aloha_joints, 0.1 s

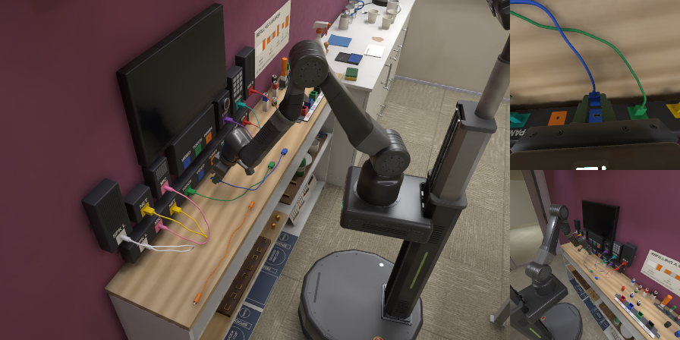R joints -16 48 98 -45 16 68, 634 73 63, 42 -8 -91, 18 98 -1, 19. Torso joints 523. Base. Camera 223 1120 1113, 18 -72 -67, -97 -25 0
[-0.282, 0.843, 1.705, -0.783, 0.277, 1.182, 0.17, 0.523, 0.000, 0.000, 0.000]

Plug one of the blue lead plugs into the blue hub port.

[-0.283, 0.853, 1.666, -0.697, 0.298, 1.105, 0.00, 0.523, 0.000, 0.000, 0.000]
